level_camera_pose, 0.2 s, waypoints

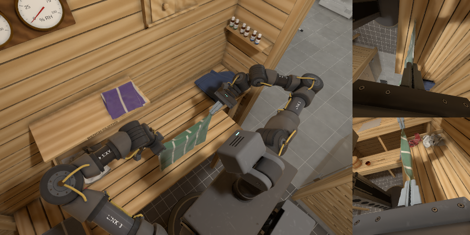R 205 855 577, -66 56 -50, -60 0 80, 2. L -53 850 382, 30 93 23, -61 0 79, 2. Base. Camera 1189, 2 85 53, 100 -2 0
R551714394434556450440500580002 L487713345530593523439500579002 B500500500

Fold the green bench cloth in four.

L487712345530593523439500579000
